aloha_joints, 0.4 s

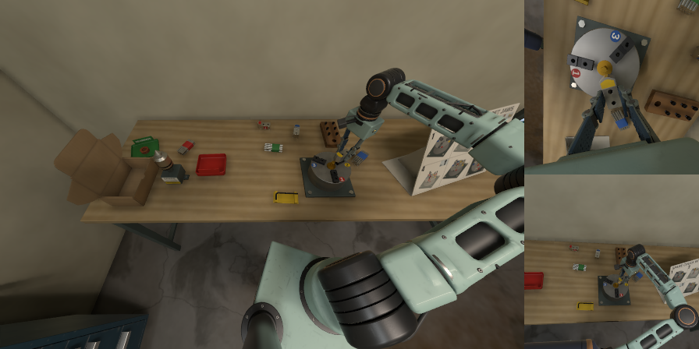R joints 53 74 90 101 -75 87 -90, 525 -19 977, 0 -1 -100, 67 74 -1, 30. Torso joints 393. Base. Camera -12 156 1516, 52 17 -84, 31 -95 0
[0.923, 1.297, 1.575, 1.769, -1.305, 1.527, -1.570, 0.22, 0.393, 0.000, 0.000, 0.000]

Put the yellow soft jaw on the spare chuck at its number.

[0.928, 1.299, 1.573, 1.775, -1.306, 1.524, -1.570, 0.00, 0.393, 0.000, 0.000, 0.000]
